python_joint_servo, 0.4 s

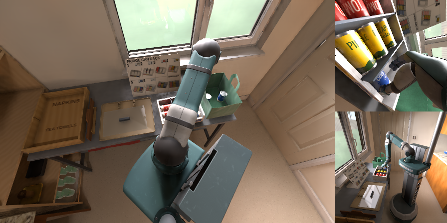R joints 75 57 125 -39 -45, 160 -430 874, -38 -24 -90, 75 -64 -15, 62, tips 15 8 125, 21 85 126, 4 85 126. Torso joints 805. Base. Head -52 58. Camera -18 118 1742, 32 -42 -85, -79 -61 0
arm.servo_j([1.312, 1.003, 2.178, -0.676, -0.781])
arm.gripper.move(0.062)
arm.move_thumb(0.015, 0.008, 0.125)
arm.move_index(0.021, 0.085, 0.126)
arm.move_middle(0.004, 0.085, 0.126)
torso.move(0.805)
base.move(0.000, 0.000, 0.000)
head.move(-0.910, 1.014)

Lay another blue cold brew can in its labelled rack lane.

arm.servo_j([1.367, 0.741, 2.369, -0.669, -0.754])
arm.gripper.move(0.070)
arm.move_thumb(0.015, 0.004, 0.125)
arm.move_index(0.021, 0.089, 0.126)
arm.move_middle(0.004, 0.089, 0.126)
